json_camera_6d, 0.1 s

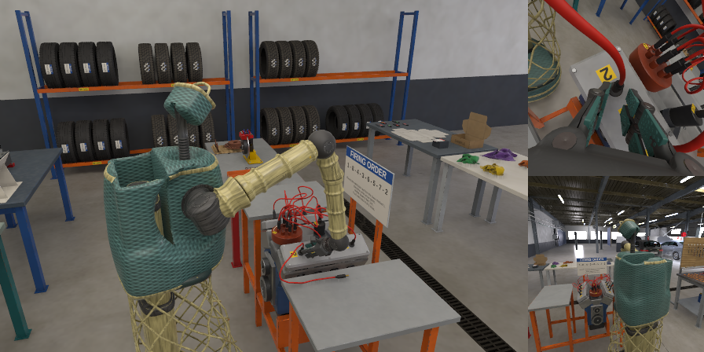R 223 373 1925, -51 33 79, 52 -62 59, 28. Base. Camera 1128, -1 -93 -37
{"arm": {"position": [0.223, 0.373, 1.925], "rotation": [-0.684, -0.715, -0.141, 0.520, -0.615, 0.592], "gripper": 0.028}, "base": [0.000, 0.000, 0.000]}

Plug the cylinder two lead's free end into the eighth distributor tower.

{"arm": {"position": [0.242, 0.360, 1.896], "rotation": [-0.724, -0.677, -0.129, 0.493, -0.640, 0.589], "gripper": 0.028}, "base": [0.000, 0.000, 0.000]}
